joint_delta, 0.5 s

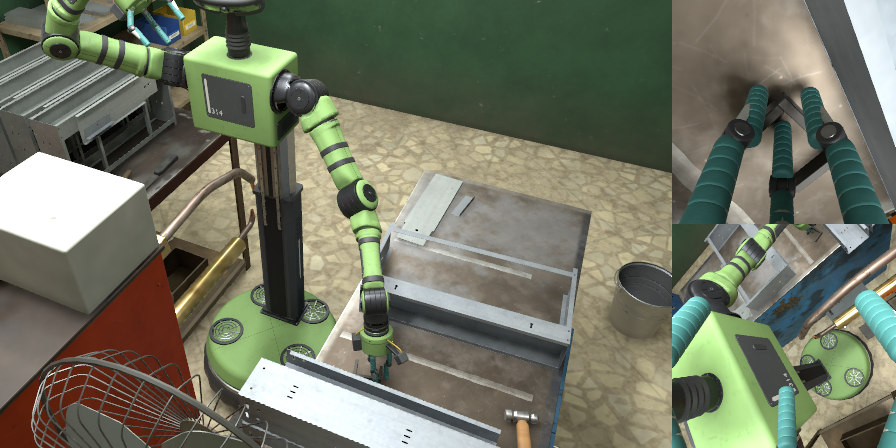R joints 117 40 -41 107 -48 89 19, 272 -48 760, 10 75 -66, 98 -18 -5, 102. L joints 23 42 -12 38 44 -52 -117, 440 591 19, 20 18 -96, 98 -4 20, 28. Torso joints 905. Camera 1347 854 1327, -70 -30 -64, -41 91 1

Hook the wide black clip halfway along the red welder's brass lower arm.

R500500500500500500500501 L503499500494501503496472
